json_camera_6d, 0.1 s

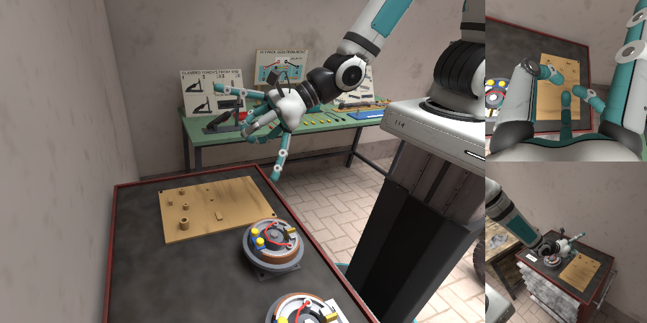R 1 -58 577, -84 52 17, 14 -10 99, 21, tips 0 -19 133, 113 -37 129, 11 15 132, -11 15 133, -112 -36 129. Base. Camera 476, 5 -85 -52
{"arm": {"position": [0.001, -0.058, 0.577], "rotation": [-0.531, -0.847, -0.015, 0.137, -0.103, 0.985], "gripper": 0.021, "thumb": [0.000, -0.019, 0.133], "index": [0.113, -0.037, 0.129], "middle": [0.011, 0.015, 0.132], "ring": [-0.011, 0.015, 0.133], "little": [-0.112, -0.036, 0.129]}, "base": [0.000, 0.000, 0.000]}

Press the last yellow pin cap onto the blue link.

{"done": true}
